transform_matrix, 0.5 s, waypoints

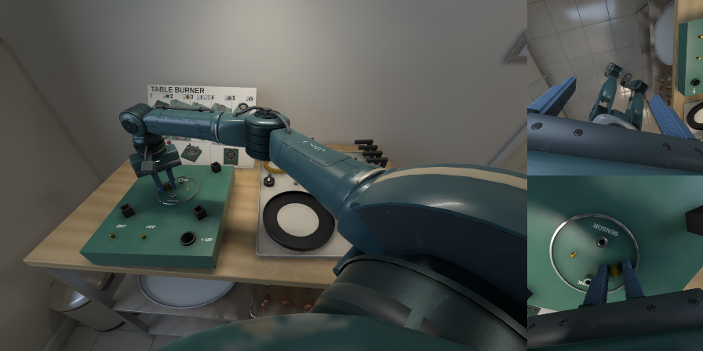R 605 -120 931, 1 1 -100, 15 99 1, 22. L 309 251 1210, 0 0 -100, 34 -94 0, 110. Base. Head -41 40. Camera 94 -56 1333, 58 -50 -64, -65 -76 0
right matrix: -0.989 0.149 0.007 0.605 0.149 0.989 0.009 -0.120 -0.005 0.010 -1.000 0.931; gripper: 0.022
left matrix: 0.940 0.340 0.004 0.309 0.340 -0.940 0.003 0.251 0.005 -0.002 -1.000 1.210; gripper: 0.110
base: 0.000 0.000 0.000
head: -0.713 0.697

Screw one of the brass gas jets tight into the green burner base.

right matrix: -0.988 0.154 0.006 0.605 0.154 0.988 0.005 -0.121 -0.005 0.006 -1.000 0.931; gripper: 0.009
